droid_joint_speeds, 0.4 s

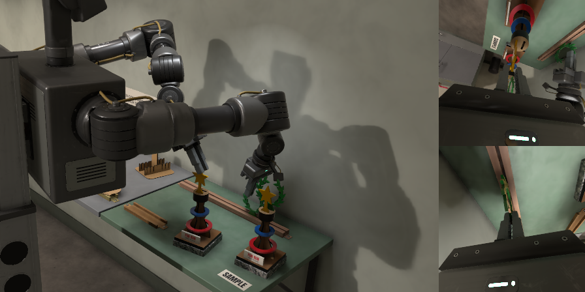R joints 92 10 -117 66 -52 23 51, 615 -78 91, -6 29 -95, -98 -19 0, 4. L joints 104 -3 -95 120 -61 -17 147, 385 -128 247, 21 -47 -85, 91 41 0, 14. Torso joints 633. Base. Camera -346 -1138 817, 57 73 -37, 80 -59 6

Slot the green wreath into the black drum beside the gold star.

[0.01, 0.00, 0.00, 0.01, -0.01, 0.01, 0.00, 1.00, 0.20, 0.38, 0.20, 0.36, -0.08, 0.25, 0.10, 0.87, -0.001, 0.000, 0.000, 0.000]
